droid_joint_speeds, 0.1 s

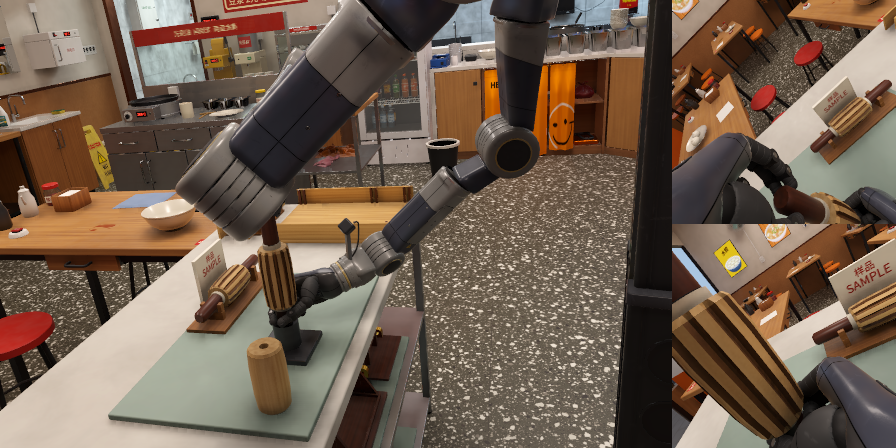R joints 17 13 -44 36 142 -37 -67, 482 21 82, 8 94 -34, 100 -9 0, 0, tips 16 36 122, 17 53 124, 6 45 62, -10 43 56, -22 42 51. L joints 17 51 -82 96 15 -91 74, 481 4 288, 0 1 -100, -100 -7 0, 19, tips 16 -28 124, 24 -63 126, 6 -62 125, -10 -40 63, -21 -39 57. Torso joints 806. Base. Camera -44 722 581, 45 -82 -36, -89 -44 -12

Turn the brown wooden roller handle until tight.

[-0.05, 0.03, 0.03, -0.07, 0.06, -0.03, -0.05, 1.00, 0.000, 0.000, 0.000, 0.000, 0.000, 0.000, 0.000, 0.000, 0.000, 0.000, 0.000, 0.000, 0.000, 0.000, 0.000, 0.73, 0.29, -0.33, 0.07, 1.08, 1.38, -2.04, 0.95, 0.001, -0.017, -0.001, 0.000, 0.011, -0.001, 0.000, 0.000, 0.000, 0.000, 0.000, 0.000, 0.000, -0.005, -0.011, 0.009, 0.000, 0.000, 0.00]
